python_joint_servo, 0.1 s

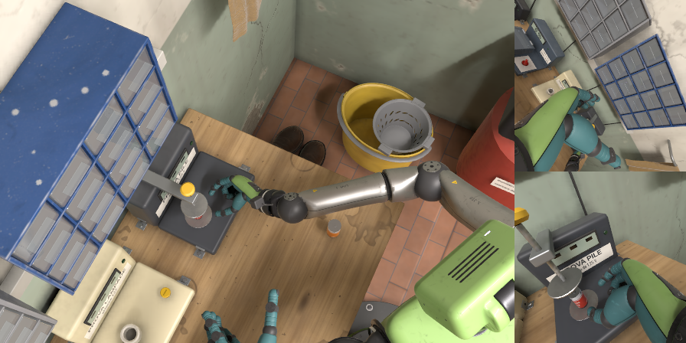R joints 59 -6 -86 72 6 -43 128, 555 303 935, 10 81 -58, 99 -11 1, 27, tips 15 18 124, 15 76 125, 6 44 74, -10 40 66, -22 40 59. L joints 77 115 16 139 -70 102 -18, 203 356 1453, 97 -22 -10, -16 -90 40, 96, tips 15 12 123, 21 -106 124, 4 -106 125, -13 -107 122, -28 -104 102. Camera 45 361 2440, 34 -12 -93, -41 -91 -4
right.servo_j([1.025, -0.103, -1.500, 1.264, 0.111, -0.757, 2.239])
right.gripper.move(0.027)
right.move_thumb(0.015, 0.018, 0.124)
right.move_index(0.015, 0.076, 0.125)
right.move_middle(0.006, 0.044, 0.074)
right.move_ring(-0.010, 0.040, 0.066)
right.move_little(-0.022, 0.040, 0.059)
left.servo_j([1.344, 2.009, 0.285, 2.425, -1.226, 1.788, -0.310])
left.gripper.move(0.096)
left.move_thumb(0.015, 0.012, 0.123)
left.move_index(0.021, -0.106, 0.124)
left.move_middle(0.004, -0.106, 0.125)
left.move_ring(-0.013, -0.107, 0.122)
left.move_little(-0.028, -0.104, 0.102)

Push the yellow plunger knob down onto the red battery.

right.servo_j([1.101, -0.037, -1.515, 1.372, 0.192, -0.801, 2.245])
right.gripper.move(0.030)
right.move_thumb(0.015, 0.016, 0.124)
right.move_index(0.015, 0.078, 0.125)
right.move_middle(0.006, 0.043, 0.073)
right.move_ring(-0.010, 0.040, 0.065)
right.move_little(-0.021, 0.039, 0.060)
left.servo_j([1.344, 2.009, 0.285, 2.425, -1.226, 1.789, -0.310])
